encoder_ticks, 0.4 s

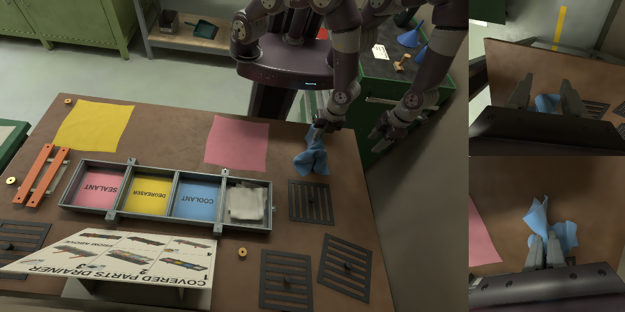R joints -51 34 22 95 -1 29 51, 319 123 111, 1 0 -100, 0 100 0, 10. L joints 25 14 30 113 0 23 -115, 343 320 145, 0 0 -100, 100 0 0, 50. Torso joints 798. Base. Camera 890 -208 812, -53 2 -85, -9 99 8
1473,2435,2293,3129,2038,2380,2633,10,2329,2204,2393,3334,2050,2308,741,50,798,0,0,2048

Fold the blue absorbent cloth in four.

1444,2454,2324,3141,2038,2316,2661,5,2329,2204,2393,3334,2050,2308,741,50,798,0,0,2048
